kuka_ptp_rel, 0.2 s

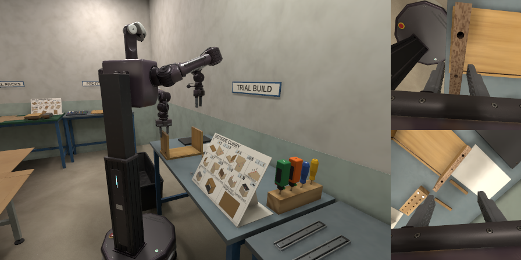R joints 133 56 -130 112 -78 20 50, 445 -293 367, 0 0 -100, 100 0 0, 70. L joints 86 -12 -114 103 -69 -9 70, 242 -97 161, 0 0 -100, 70 -71 0, 36. Torso joints 880. Base. Camera -1000 -808 556, 91 34 -24, 35 -94 0

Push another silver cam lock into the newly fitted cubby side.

L: PTP_REL {A1 2.40, A2 1.01, A3 3.55, A4 2.76, A5 -2.74, A6 2.06, A7 1.76}
